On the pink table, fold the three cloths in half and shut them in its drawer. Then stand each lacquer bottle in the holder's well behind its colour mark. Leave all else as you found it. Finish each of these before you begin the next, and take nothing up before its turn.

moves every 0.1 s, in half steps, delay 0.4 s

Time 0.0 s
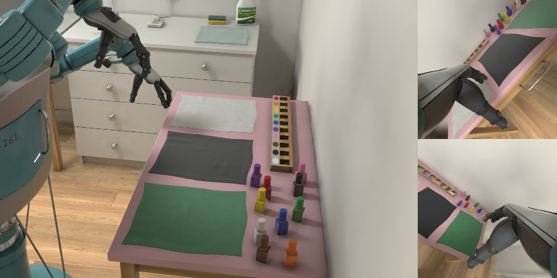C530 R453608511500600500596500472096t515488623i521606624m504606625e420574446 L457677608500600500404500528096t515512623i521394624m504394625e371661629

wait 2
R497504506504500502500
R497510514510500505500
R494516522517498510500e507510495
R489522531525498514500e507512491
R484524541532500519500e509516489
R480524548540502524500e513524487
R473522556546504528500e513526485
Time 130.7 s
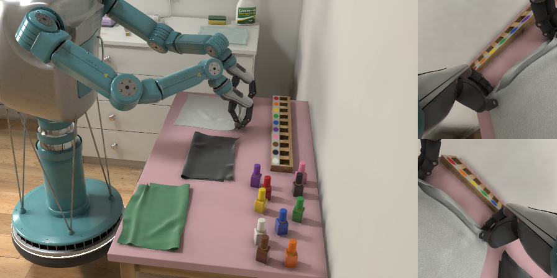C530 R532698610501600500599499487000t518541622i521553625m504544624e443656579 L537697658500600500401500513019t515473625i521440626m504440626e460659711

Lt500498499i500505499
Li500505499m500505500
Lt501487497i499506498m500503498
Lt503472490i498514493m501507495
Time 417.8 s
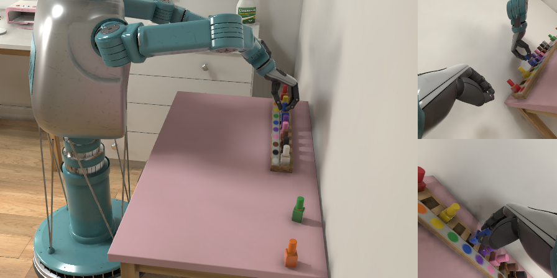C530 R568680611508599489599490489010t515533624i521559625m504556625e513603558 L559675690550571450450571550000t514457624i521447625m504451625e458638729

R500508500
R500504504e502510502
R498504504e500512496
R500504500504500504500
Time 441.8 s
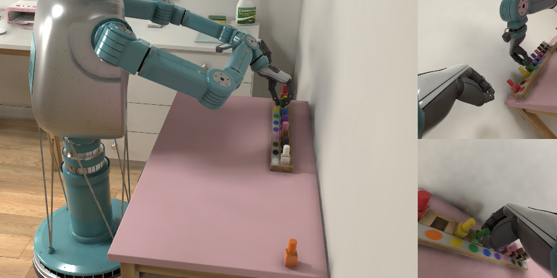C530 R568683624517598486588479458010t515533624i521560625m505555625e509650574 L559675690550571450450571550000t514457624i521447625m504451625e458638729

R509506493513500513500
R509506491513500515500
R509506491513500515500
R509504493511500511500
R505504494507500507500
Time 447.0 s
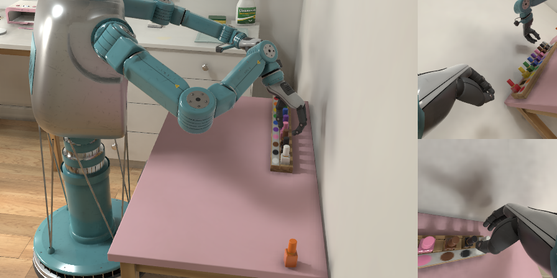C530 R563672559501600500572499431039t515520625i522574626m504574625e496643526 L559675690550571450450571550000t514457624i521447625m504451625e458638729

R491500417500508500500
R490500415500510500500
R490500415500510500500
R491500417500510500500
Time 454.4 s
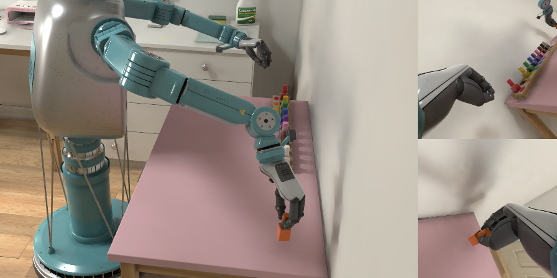C530 R547677465501600499544499410010t514533624i521559625m504556625e467608501 L559675690550571450450571550000t514457624i521447625m504451625e458638729

R498496564500488500500t502510498i499492498m500497499
R498496566502488500500t502510497
R498498568502488500500
R500498570502486500500i499492497
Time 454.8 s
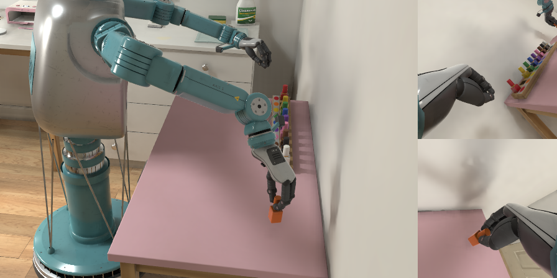C530 R544676479500600500550500413010t514533624i522559625m505556625e463601501 L559675690550571450450571550000t514457624i521447625m504451625e458638729

R502496572500486500500
R501498574500486500500
R501498576500488500500
R503498579502488502500
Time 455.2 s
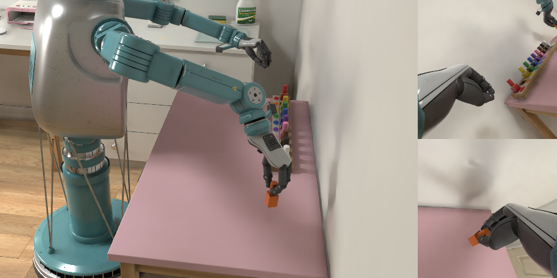C530 R544675493501600500557500418010t515533624i522559626m504556625e462599501 L559675690550571450450571550000t514457624i521447625m504451625e458638729

R505498579502486502500
R505498581500484500500
R505498581500486500500
R507498583500486500500
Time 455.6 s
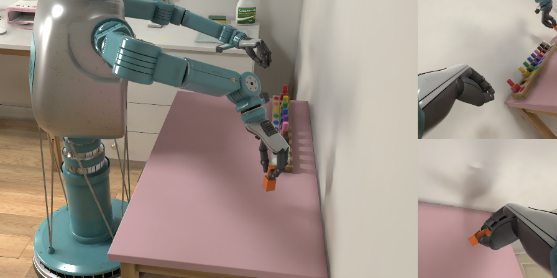C530 R544674509501600500565499424010t515532624i521559625m504556625e463600501 L559675690550571450450571550000t514457624i521447625m504451625e458638729

R507500583500486500500
R509500583500486500500
R509498583500484500500
R508500585500484500500
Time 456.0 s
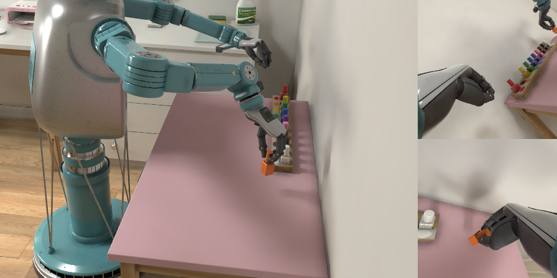C530 R545674527500600500572500431010t515532624i521559625m504556625e468608501 L559675690550571450450571550000t514457624i521447625m504451625e458638729

R508500585500486500500
R509500583500484500500
R509500583500482500500
R509500583500480500500
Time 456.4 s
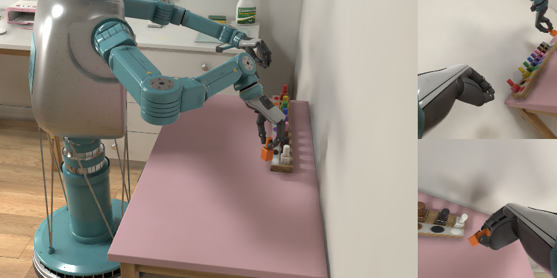C530 R547674544500600500580500439010t515532624i521559625m504556625e475626504 L559675690550571450450571550000t514457624i521447625m504451625e458638729

R511500583500478500500
R511500583502476500500
R509500583502476500500e534518547
R509500581500476500500
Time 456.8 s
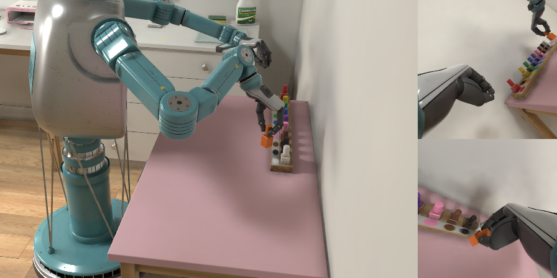C530 R548674562500600500586500449010t515532624i521559625m504556625e485640514 L559675690550571450450571550000t514457624i521447625m504451625e458638729

R509500581500476500500
R509500583500476500500
R509500581500476500500
R509500579502476500500
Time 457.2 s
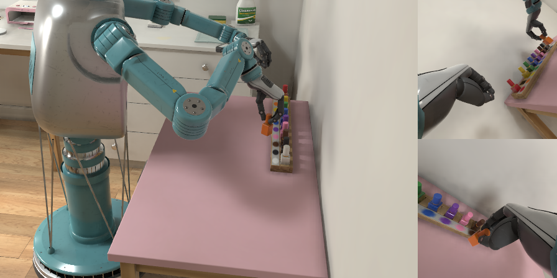C530 R550674578500600500593500463010t515532624i521559625m504556625e493647525 L559675690550571450450571550000t514457624i521447625m504451625e458638729

R511500577502478498500
R511500575500478498500
R511500573500478500500
R512500571500478500500
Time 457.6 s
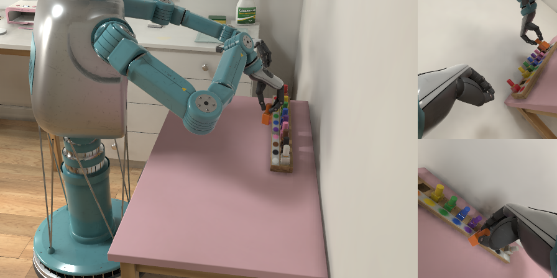C530 R552674597500600500598500482010t515532624i521559625m504556625e500650537 L559675690550571450450571550000t514457624i521447625m504451625e458638729

R512500569502480498500e516494544
R510500567502480498500
R512500563500480500500t502512497i499490497
R513500561500480500500t502511497i499491497m500498499
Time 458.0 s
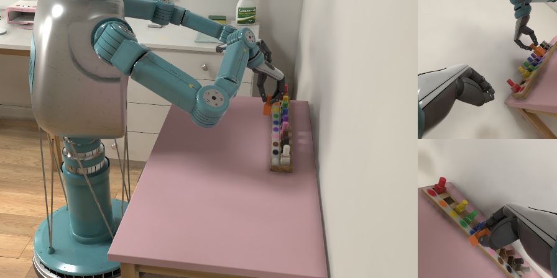C530 R555674613500600500600500498010t515532624i521559625m504556625e504651548 L559675690550571450450571550000t514457624i521447625m504451625e458638729

R513500559500482500500
R513500555500482498500t502513496i499490496m500497499
R515500554500484498500t502511497i499491496m500498499
R522502550499488494500t502513496i499490496m500497499
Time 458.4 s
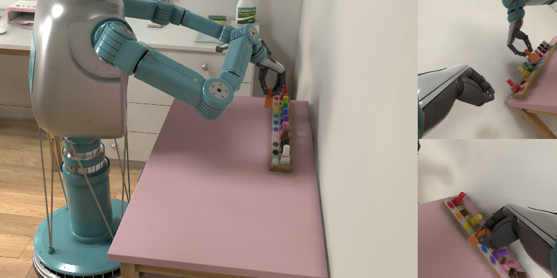C530 R558674627500600500599500513010t515532624i521559626m504556625e507650558 L559675690550571450450571550000t514457624i521447625m504451625e458638729

R528504545497492490500t502511497i499491497m500498499
R533506537495496488500t502513496i500490496
R536508527493498487500t502514496i500489496m501497499
R535510517491498487500t502515495i499488495
